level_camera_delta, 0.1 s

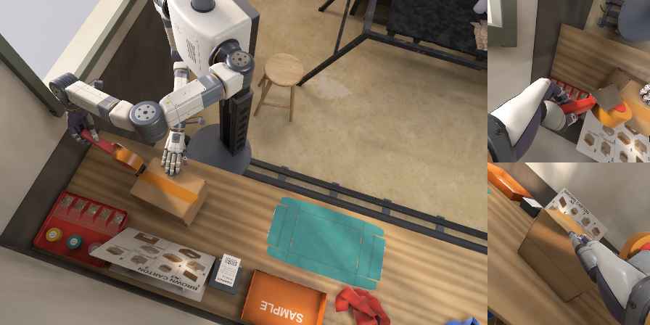R -208 1297 535, -4 93 -36, -10 -36 -93, 29, tips 55 104 75, 27 143 97, 4 154 102, -18 145 98, -40 123 85. L -485 1056 512, 40 60 -69, 54 -76 -35, 16, tips 16 -30 124, 18 -61 125, 3 -59 124, -12 -52 119, -27 -56 109. Base. Camera 2241, 6 92 38, 100 -6 0

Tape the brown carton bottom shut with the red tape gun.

R499511502506500499485t500500500i499497504m499487512r500497503l500500500 L495506494495508493485t497462482i502526488m501510496r500500500l500500500 B500500500
